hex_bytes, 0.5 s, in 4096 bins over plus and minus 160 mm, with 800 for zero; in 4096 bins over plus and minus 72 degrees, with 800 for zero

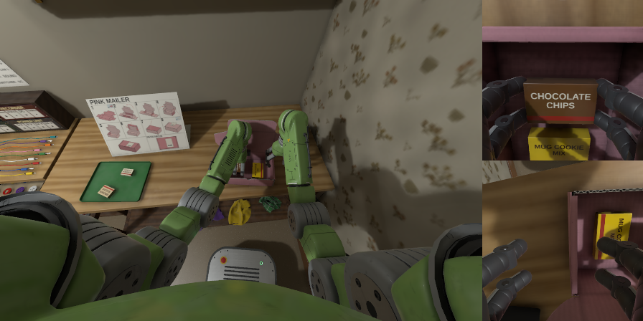R 171 658 411, 0 100 0, -100 0 7, 68, tips 18 -42 147, 18 42 146, -18 42 146, -18 -42 147. L -8 734 437, -1 100 -1, 8 1 100, 63, tips 18 37 146, 18 -42 146, -18 -41 146, -18 38 146. Base. Camera 779, 0 84 54, 100 0 0

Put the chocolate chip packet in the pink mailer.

7FE8008018008008007498008008008008008008008008008008008008038029288008008009E080080080080080080080080080080080380E800800800
